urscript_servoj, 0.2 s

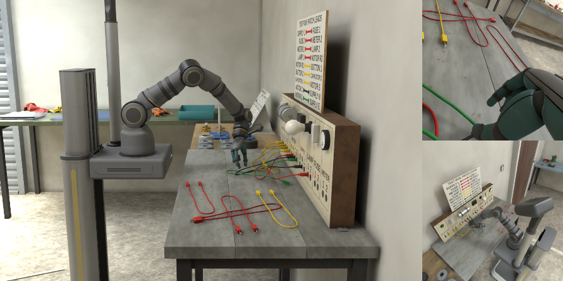R joints 3 48 28 93 128 -82 2, 470 14 52, 24 -19 -95, -62 -78 0, 18, tips 13 18 104, 13 60 105, 5 36 63. Torso joints 562. Base. Camera 372 -1631 499, -1 98 -21, 100 1 0
servoj([0.0556, 0.8316, 0.4931, 1.6174, 2.2356, -1.4335, 0.0367])
rq_move(199)
set_thumb([0.013, 0.018, 0.104])
set_index([0.013, 0.060, 0.105])
set_middle([0.005, 0.036, 0.063])
set_torso([0.562])
set_base([0.000, 0.000, 0.0000])

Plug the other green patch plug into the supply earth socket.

servoj([0.0553, 0.8949, 0.4690, 1.5581, 2.2083, -1.4163, 0.0199])
rq_move(220)
set_thumb([0.013, 0.020, 0.104])
set_index([0.013, 0.057, 0.105])
set_middle([0.006, 0.036, 0.063])
set_base([0.000, 0.000, 0.0001])
